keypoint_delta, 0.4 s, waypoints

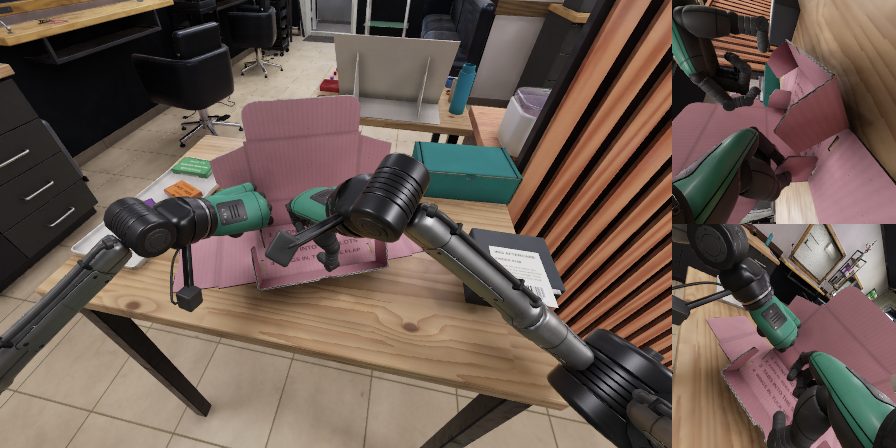R -32 346 308, -6 99 12, -57 -13 81, 28, tips 16 17 107, 16 77 108, 6 43 74, -10 40 66, -21 39 59. L -142 385 403, -10 72 69, -95 15 -29, 0, tips 12 -43 123, 16 -54 125, 6 -45 63, -10 -43 56, -22 -42 51. Base. Head -6 34. Camera 434, 1 69 72, 100 -2 0

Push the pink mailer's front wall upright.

R498508474489501501511495521t500500500i500500500m500500500r500500500l500500500 L499512503499505495499506495t507470484i507532482m500500500r500500500l501501501 B500500500 E502500
